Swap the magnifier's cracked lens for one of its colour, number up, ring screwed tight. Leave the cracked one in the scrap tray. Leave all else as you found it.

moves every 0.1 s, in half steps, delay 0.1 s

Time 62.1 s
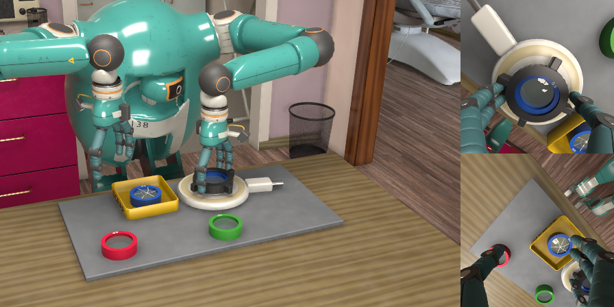C525 R445644539500600500530500595102t500440646i512559647m488559647e371596547 L499665563500600500441500419099t500559645i512443647m488443647e557601609

L500500500500608500500e500500500
L500500498500608500500
L500500498500608500500
L500500500502608500500
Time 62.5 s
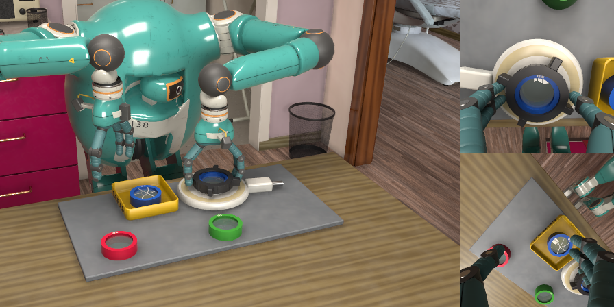C525 R445644539500600500530500595102t500440646i512559647m488559647e371596547 L499665563500600500403500476099t500559645i512443647m488443647e557601609

L500500500500610500500
L500500500500608500500
L500500500500610500500e500500500
L500500498502610500500i500499500
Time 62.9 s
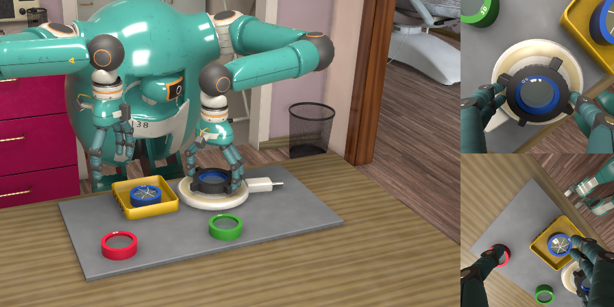C525 R445644539500600500530500595102t500440646i512559647m488559647e371596547 L499665563500600500421501562099t500559645i512443647m488443647e557603609

L500500500502608500500
L500502500500606500500
L498500500500592500500
L498498500500570500500
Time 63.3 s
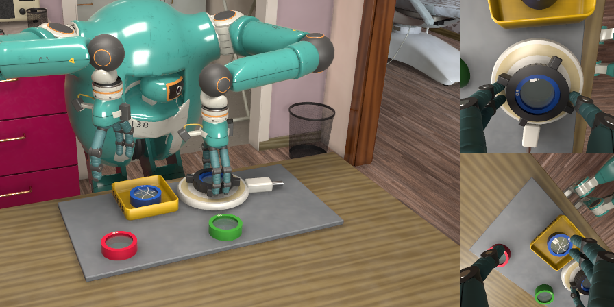C525 R445644539500600500530500595102t500440646i512559647m488559647e371596547 L499665563500600500479500598099t500559645i512443647m488443647e557604609

L498490500500538500500
L500480500500506500500
L500472500500480500500e500478502
L500474500500462500500e500478502
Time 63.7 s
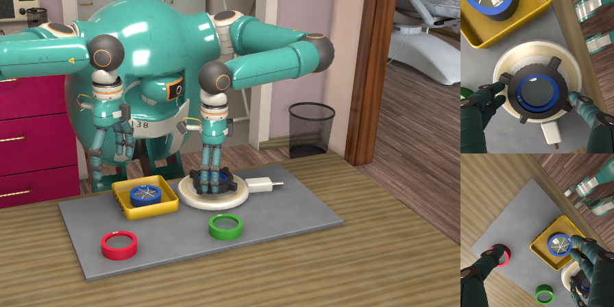C525 R445644539500600500530500595102t500440646i512559647m488559647e371596547 L499662563500600500508500600099t500559645i512442647m488443647e557602609

L500482500500434500500e500482502
L502492500500408500500
L502496500500396500500
L500498500500392500500
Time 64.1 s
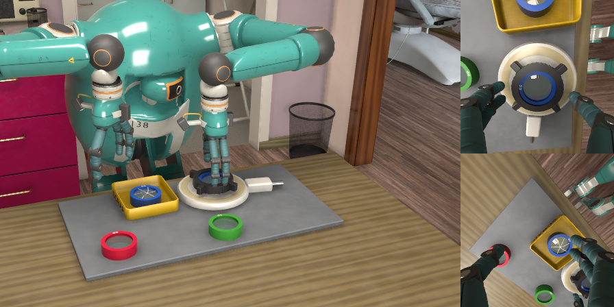C525 R445644539500600500530500595102t500440646i512559647m488559647e371596547 L499659563500600500456500590099t500559645i512442647m488443647e557599609

L500498500500390500500
L500500500498392500500
L500500500498392500500e500486502
L500500500500392500500
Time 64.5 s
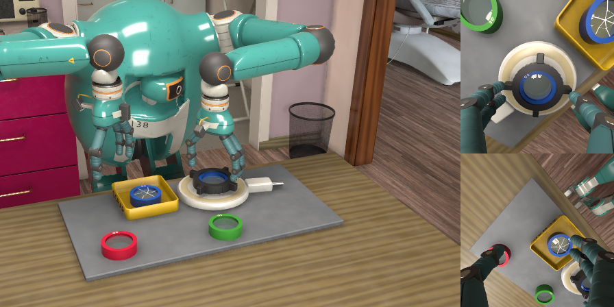C525 R445644539500600500530500595102t500440646i512559647m488559647e371596547 L499659563500600500405500530099t500559645i512442647m488443647e557597609

L500500500500392500500
L500500500500392500500
L500500500500392500500
L500500500500390500500e500488502
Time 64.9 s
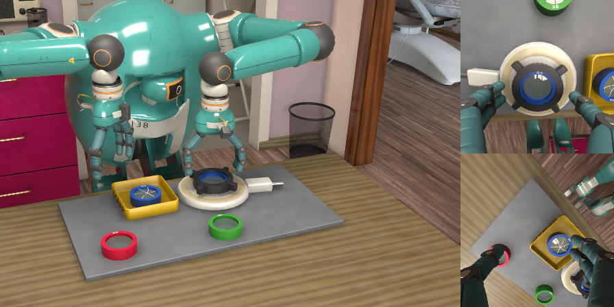C525 R445644539500600500530500595102t500440646i512559647m488559647e371596547 L499659563500600500408500462099t500559645i512442647m488443647e557596609

L500500500500392500500
L498500500500394500500
L500500500500392498500
L500500500500392498500
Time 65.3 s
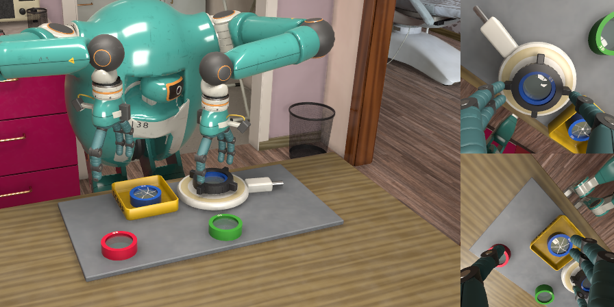C525 R445644539500600500530500595102t500440646i512559647m488559647e371596547 L499659563500600500473500404099t500559645i512442647m488443647e556594609

L500500500498392500500e498486502
L500500500498392500500
L500500500500392500500
L500500500500392500500
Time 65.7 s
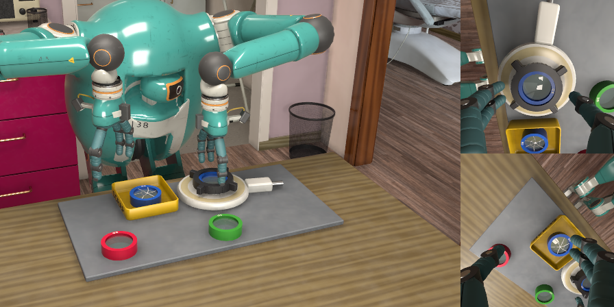C525 R445644539500600500530500595102t500440646i512559647m488559647e371596547 L499659563501600500550499414099t500559645i512442647m488443647e556591610

L500502500500390500500e496482501
L500504500500392500500
L500502500498392500500
L500504500498396500500
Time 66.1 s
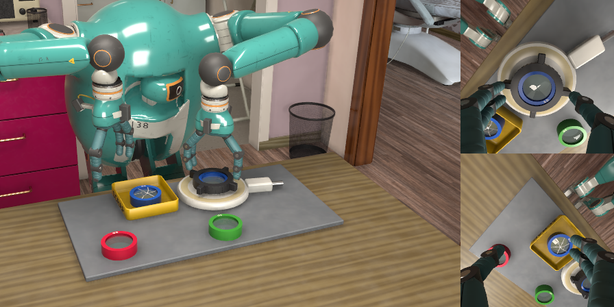C525 R445644539500600500530500595102t500440646i512559647m488559647e371596547 L499659563500600500597500477099t500559645i512442647m488443647e555588610

L502512500500422500500
L500520500500450500500
L500526500500474500500
L500524500500488500500
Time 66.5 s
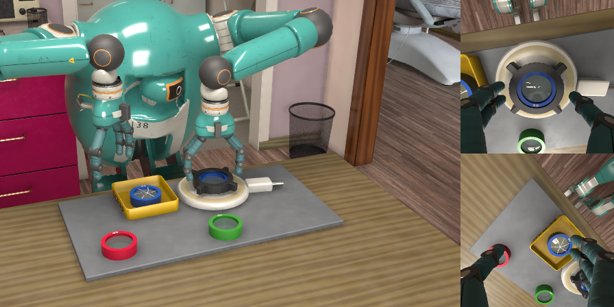C525 R445644539500600500530500595102t500440646i512559647m488559647e371596547 L499662563500600500597500525099t500559645i512442647m488443647e555589610

L500516500
hold
hold
hold
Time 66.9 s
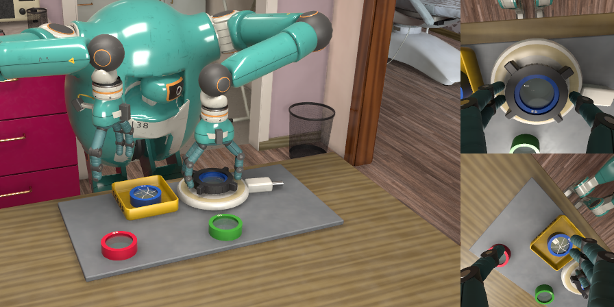C525 R445644539500600500530500595102t500440646i512559647m488559647e371596547 L499665563500600500595500530099t500559645i512442647m488443647e555590609

L498500500500508500500t500495500i500505500m500505500
L498500500500514500500
Li500505500m500505500
Lt500497500i500505500m500505500
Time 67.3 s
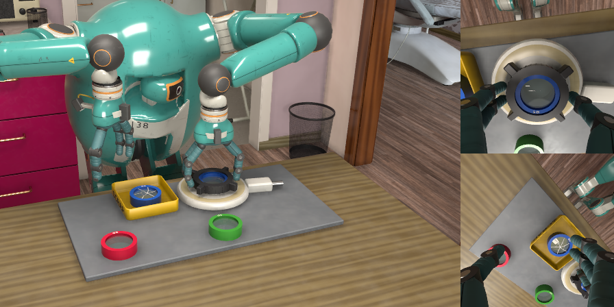C525 R445644539500600500530500595102t500440646i512559647m488559647e371596547 L499665563500600500597500524091t500555645i512446647m488447646e555591609

Lt500503500i500505500m500505500
Li500505500m500505500
Lt500500501i500501500m500501500
L500502500t500485500i500510500m500510500
Lt500470498i500520499m500521499
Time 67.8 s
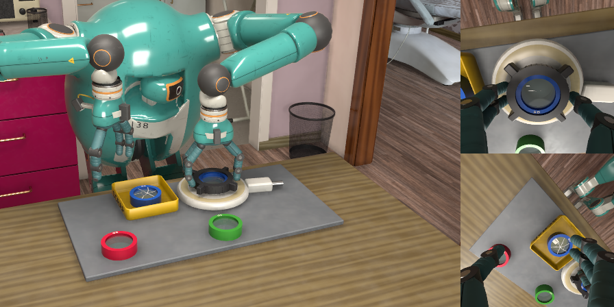C525 R445644539500600500530500595102t500440646i512559647m488559647e371596547 L498665563500600500597500524090t500557645i512450646m488450646e554591609

Lt500462494i500528497m500529497
Lt500464495i500528497
Lt500462494i500531496m500531496
hold
hold
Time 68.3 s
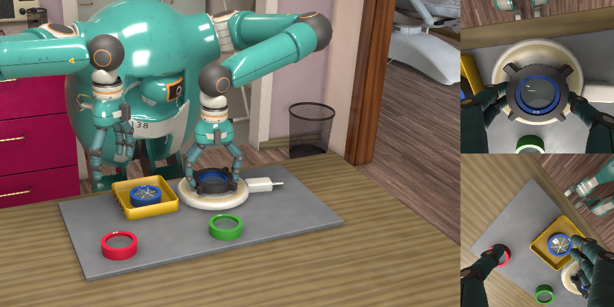C525 R445644538500600500530500595102t500440646i512559647m488559647e371596547 L499665563500600500597500524084t500552645i512451646m488452646e555591609

L498500502
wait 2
L498504502500508500500
L498510502500522500500
L498514502502538500500
L497518504502554500500
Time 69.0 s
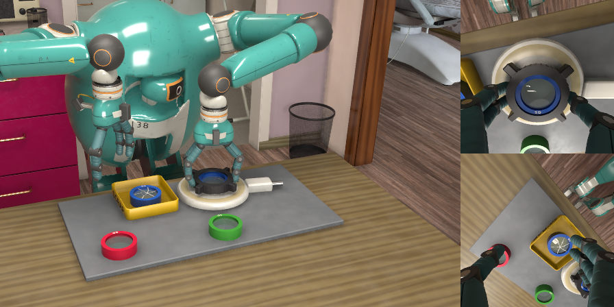C525 R445644539500600500530500595102t500440646i512559647m488559647e371596547 L498665563500600499599500514084t500552645i512452646m488452646e555591609

L499518504502566500500
L499520504502574500500
L499520504502578500500
L499520504502580500500
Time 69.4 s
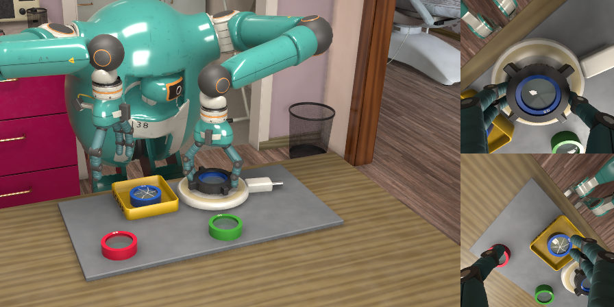C525 R445644539500600500530500595102t500440646i512559647m488559647e371596547 L498666563500600499591500459084t500553645i512452646m488453646e555593609

L502522502502580500500
L502522502502580500500
L502520502502582498500
L502520502502582498500
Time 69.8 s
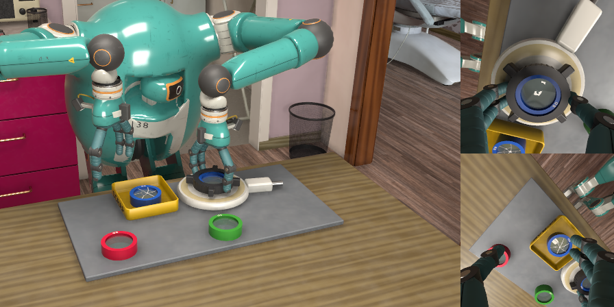C525 R445644539500600500530500595102t500440646i512559647m488559647e371596547 L498666563500600499559499419083t500553645i512452646m488452646e556595609

L502522502502580500500
L502522502502582500500
L502520502502582500500
L502520500502580500500
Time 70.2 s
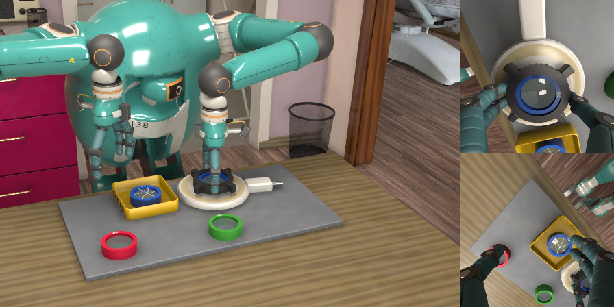C525 R445644539500600500530500595102t500440646i512559647m488559647e371596547 L498666563500600499496499400083t500553645i512452646m488452646e556597609

L502522500502580500500
L502522500500582500500
L502520500500582498500
L500502498500496500500
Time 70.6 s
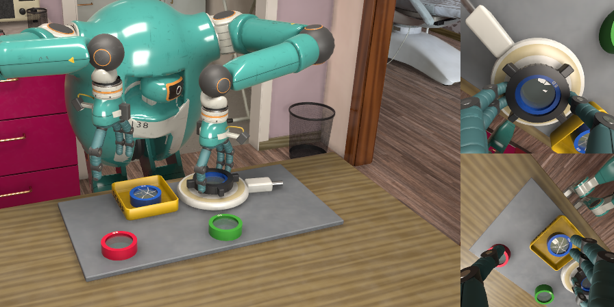C525 R445644539500600500530500595102t500440646i512559647m488559647e371596547 L499666563500600499442499419083t500552645i512451646m488452646e557599609

hold
hold
L500502500500500500500
hold
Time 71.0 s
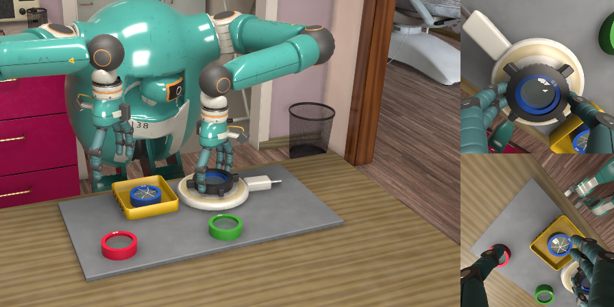C525 R445644539500600500530500595102t500440646i512559647m488559647e371596547 L499666563500600499455499410083t500552645i512451646m488452646e557599609

hold
L500510500500504500500
L500518500502512500500
L502522500502518500500
L502524500502520500500
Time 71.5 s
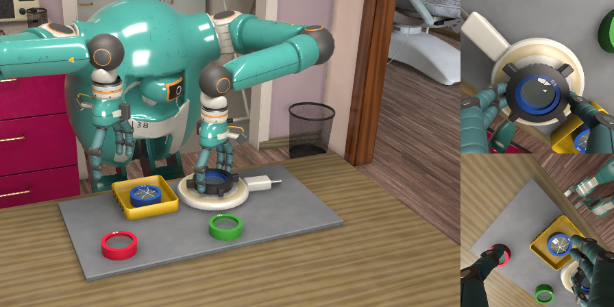C525 R445644539500600500530500595102t500440646i512559647m488559647e371596547 L499666563500600500451499413083t500552645i512451646m488452646e557599609

L502524500502522500500
L502524500502522500500
L502524500500520498500
L500502498500498500500
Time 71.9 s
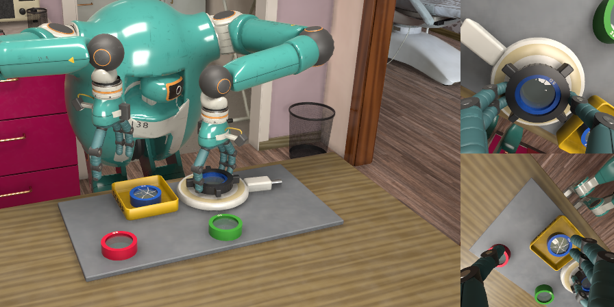C525 R445644539500600500530500595102t500440646i512559647m488559647e371596547 L499666563499600500442499419083t500552645i512451646m488452646e557600609

hold
hold
hold
hold
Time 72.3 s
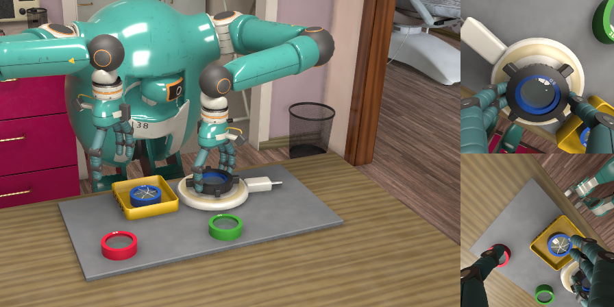C525 R445644539500600500530500595102t500440646i512559647m488559647e371596547 L498666563499600500444499417083t500552645i512451646m488452646e557599609

L502502498500502500500t500468496i500525498m500525498
Lt500486500i500511500m500511500
Lt500501500i500499500m500499500
Lt500502500i500498500m500498500
Lt500503500i500497500m500497500
L500498500t500503500i500497500m500497500
L500486500t500509500i500491500m500490500
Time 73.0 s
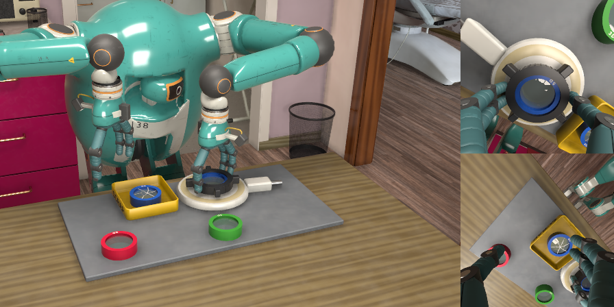C525 R445644539500600500530500595102t500440646i512559647m488559647e371596547 L499666563499600500443499418090t500555645i512448646m488449646e557599609

L500472500t500515500i500484500m500483500
L500456500t500514500i500485500m500484500
L504442501t500509500i500490500
L529438511
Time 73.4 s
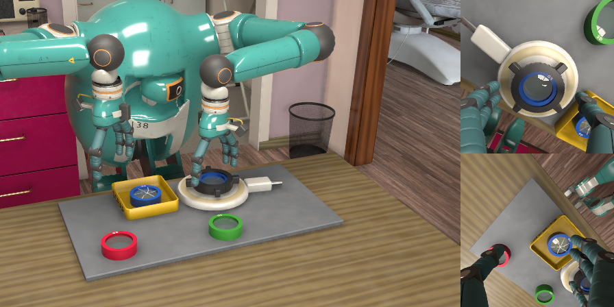C525 R445644539500600500530500595102t500440646i512559647m488559647e371596547 L499657563499600500443499418123t500571645i512432646m488431646e557595610

L557444525
L576460534t500499500
L587474538
L589482538e553488573
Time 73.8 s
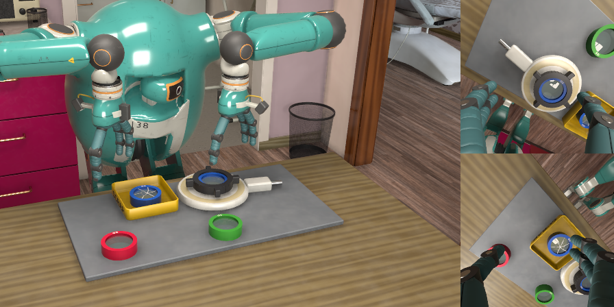C525 R445644539500600500530500595102t500440646i512559647m488559647e371596547 L514647569499600499443499418124t500571645i512430646m488430646e567591622

L583484537e546488570
L562488528e530492553
L540494518
L519496507
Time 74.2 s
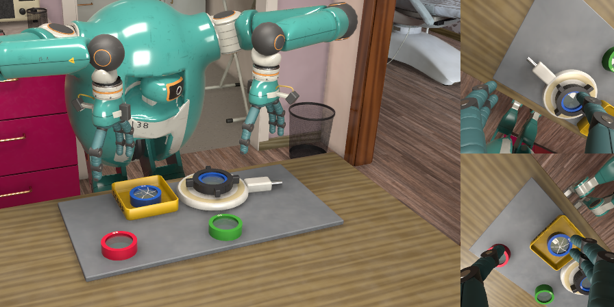C525 R445644539500600500530500595102t500440646i512559647m488559647e371596547 L528645576499600499443499418124t500571645i512430646m488430646e575589634

hold
hold
hold
hold
hold
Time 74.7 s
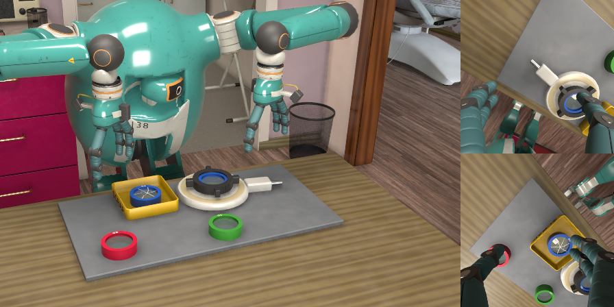C525 R445644539500600500530500595102t500440646i512559647m488559647e371596547 L528644576499600500443499418124t500571645i512430646m488430646e575589634

hold
L502500500
hold
hold
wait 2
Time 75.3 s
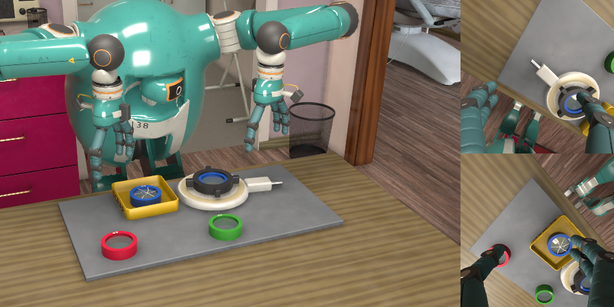C525 R445644539500600500530500595102t500440646i512559647m488559647e371596547 L529644576499600500443499418124t500571645i512430646m488430646e575589634

hold
hold
hold
hold
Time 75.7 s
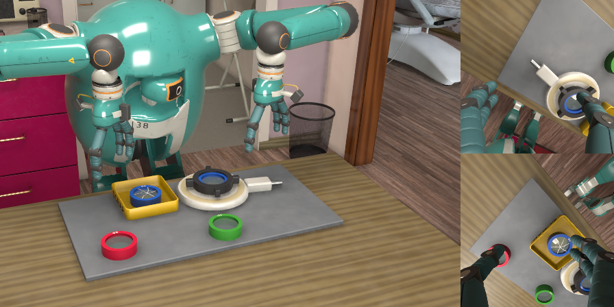C525 R445644539500600500530500595102t500440646i512559647m488559647e371596547 L529644576499600500443499418124t500571645i512430646m488430646e575589634

hold
hold
hold
hold
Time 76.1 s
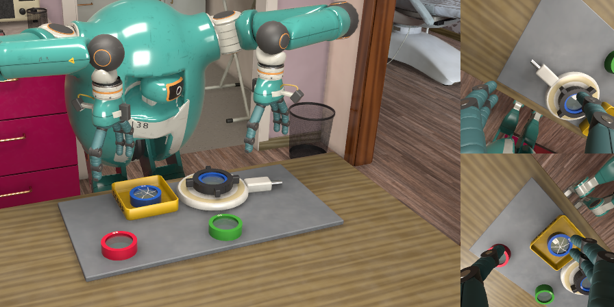C525 R445644539500600500530500595102t500440646i512559647m488559647e371596547 L529644576499600500443499418124t500571645i512430646m488430646e575589634

done
